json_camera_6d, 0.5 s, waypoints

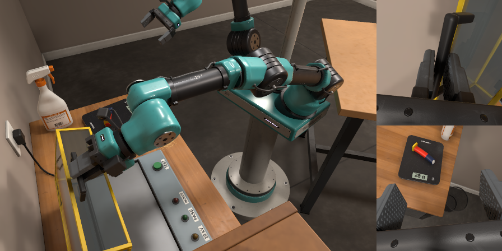R -134 -360 1062, -73 68 0, -67 -72 19, 94. L -227 96 581, -86 52 -1, 33 56 76, 15. Camera 1659, -1 -72 -69
{"right": {"position": [-0.134, -0.360, 1.062], "rotation": [-0.130, -0.136, -0.982, -0.671, -0.717, 0.188], "gripper": 0.094}, "left": {"position": [-0.227, 0.096, 0.581], "rotation": [-0.400, -0.648, 0.648, 0.326, 0.560, 0.761], "gripper": 0.015}}

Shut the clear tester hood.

{"right": {"position": [-0.134, -0.360, 1.062], "rotation": [-0.130, -0.136, -0.982, -0.671, -0.717, 0.188], "gripper": 0.094}, "left": {"position": [-0.190, 0.089, 0.601], "rotation": [-0.383, -0.669, 0.637, 0.405, 0.498, 0.767], "gripper": 0.000}}
